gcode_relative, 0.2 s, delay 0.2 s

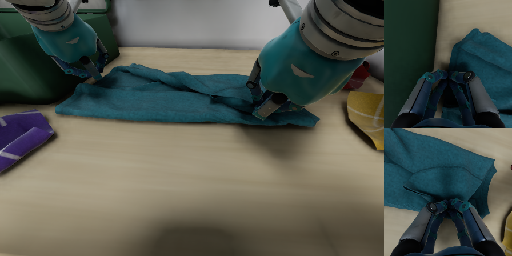R 331 -156 835, 48 -12 -87, -61 -75 -24, 0, tips 0 -6 124, 7 0 123, 0 7 123, -10 0 122. L 510 171 834, 53 12 -84, 49 -85 18, 7, tips 0 10 122, 10 0 124, 0 -10 122, -11 0 123. Base. Head -8 45. Camera 158 -11 967, 70 -10 -71, -14 -99 0

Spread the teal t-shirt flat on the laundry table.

T2 G91 G1 X12.1 Y-10.6 Z8.8 A-1.3 B6.1 C0.0 S37.6
T2 M100 (thumb) 0.0 -1.0 0.1
T2 M100 (index) -1.0 0.0 -0.2
